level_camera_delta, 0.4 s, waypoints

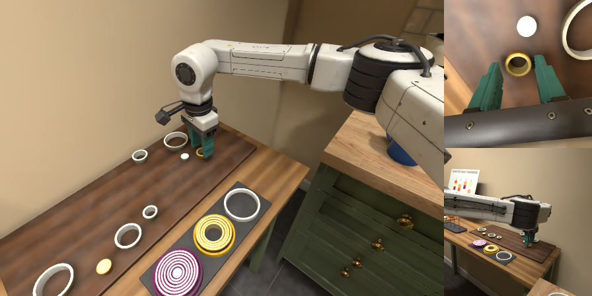R -55 413 437, 0 100 0, -66 0 75, 44. Base. Camera 459, 0 69 72, 100 0 0

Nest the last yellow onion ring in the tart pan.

R500510500500500500488 B500500500
